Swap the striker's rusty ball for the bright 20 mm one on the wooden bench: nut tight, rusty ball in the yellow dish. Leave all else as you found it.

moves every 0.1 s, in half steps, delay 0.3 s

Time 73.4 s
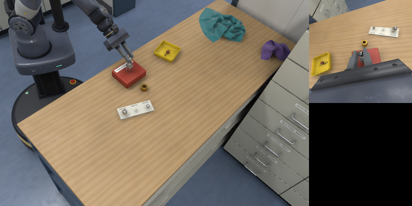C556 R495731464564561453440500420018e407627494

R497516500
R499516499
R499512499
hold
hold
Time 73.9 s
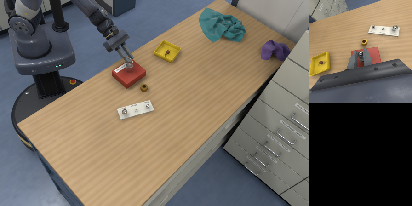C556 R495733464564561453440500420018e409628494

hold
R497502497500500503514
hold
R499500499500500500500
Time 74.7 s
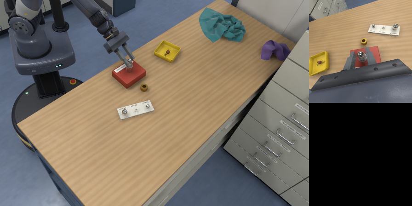C556 R495734464563562453440500420032e410629494

R500472497504500504500
R506472489509500511500
R512478481512500517500
R521480478514500517500
R526488473514500520500
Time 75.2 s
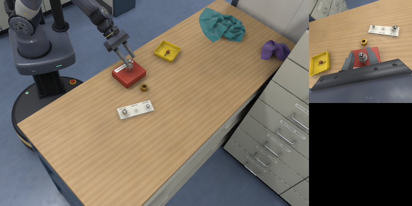C556 R495732464563562453440500420040e407627494

R529498470516500521500
R532506467519500524500
R535514464522500527500
R532526467522500527500
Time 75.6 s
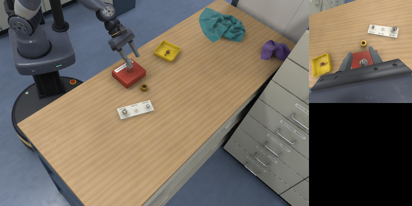C556 R499728459552575460440499420052e407627491

R528534471522500527500
R521540476520500528500
R517546480520500528500
R513550484520500525500
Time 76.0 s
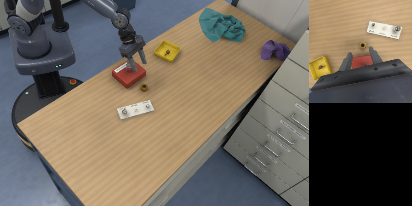C556 R507731452536589473439500421052e418633485

R508550489520500525500
R503546494519500524500
R499540499516500518500
R499530499510500513500
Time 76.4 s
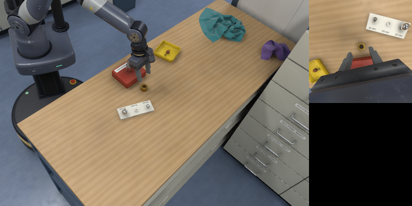C556 R511741447516598488439500421052e432644477

R500522500504500507500
R499512501
hold
hold
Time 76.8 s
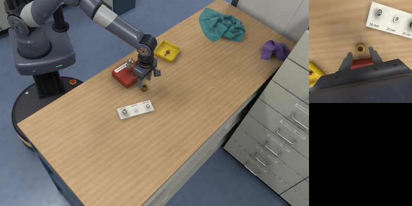C556 R512750446501600499439500421052e441654472

hold
hold
hold
R497498503
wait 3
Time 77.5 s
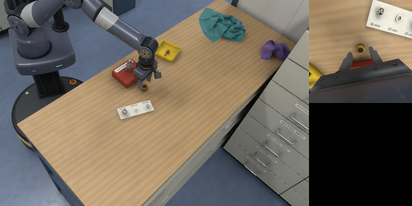C556 R512752446500600500439500421052e442655472

R497508500
R497520500
R499528501
R499530501
R497524500
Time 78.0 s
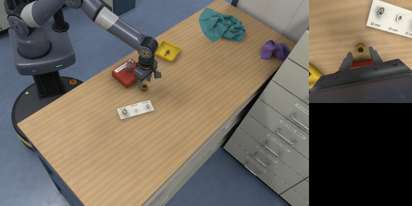C556 R512753446500600500439500421052e442655472

R497514500
R497506500
hold
hold
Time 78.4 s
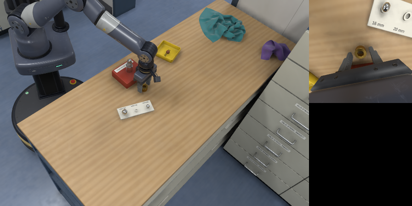C556 R512759446500600500439500421052e444658471

R499498501500500500470
hold
hold
hold
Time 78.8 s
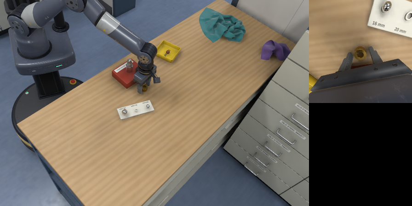C556 R512760446500600500439500421052e444658471

hold
hold
hold
hold
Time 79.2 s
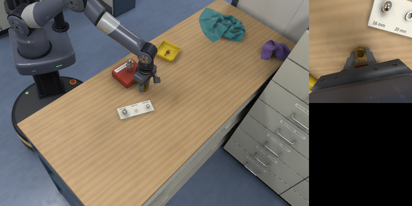C556 R512760447500600500439500421032e444658471

R499482499
R497464500
R496438501500496500500
R494418506500490500500
R489408511500488500500
R480406517500490500500
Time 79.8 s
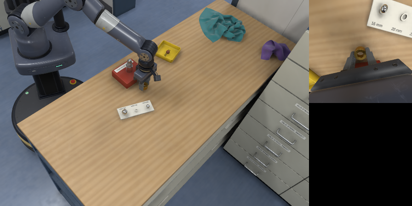C556 R512755446500600500439500421032e443657472

R469416529500490500500
R458426540500488500500
R447444552500488500500
R439466557500490500500
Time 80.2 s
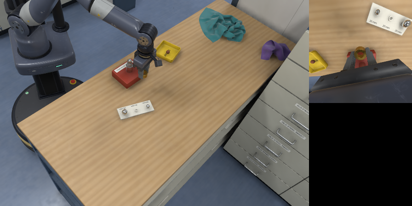C556 R509736449500600500446500416032e436648475

R444488552501492501500
R455504543501494501500
R474516527500496500500
R486516512500498500500
